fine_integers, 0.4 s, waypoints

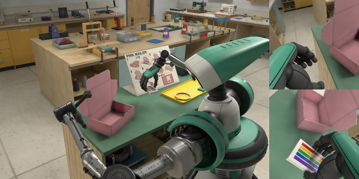R 544 -289 127, 2 -2 -100, 42 91 -1, 51, tips 15 16 124, 21 82 126, 4 82 125, -12 81 121, -28 79 109. L 554 268 167, -4 -50 -86, -97 24 -9, 46, tips 14 -17 125, 21 -77 125, 3 -78 126, -13 -78 121, -28 -80 109. Base. Camera -133 835 734, 52 -74 -43, -82 -58 0
54441,-28860,12723,6674,30456,-300,5071,1524,1617,12403,2086,8208,12564,389,8168,12514,-1233,8094,12148,-2764,7924,10909,55421,26821,16700,16643,-21706,5485,4594,1438,-1660,12454,2099,-7749,12544,346,-7761,12575,-1273,-7807,12135,-2778,-7991,10912,0,0,0

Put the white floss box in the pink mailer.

58303,-14494,12515,1438,31053,-180,3624,1481,3126,12132,2077,7415,12522,407,7699,12486,-1270,7852,12095,-2760,7909,10910,55403,26832,16733,16638,-21703,5494,4628,1452,-1634,12455,2096,-7767,12545,350,-7768,12571,-1270,-7827,12138,-2773,-8011,10910,-3,-15,-7
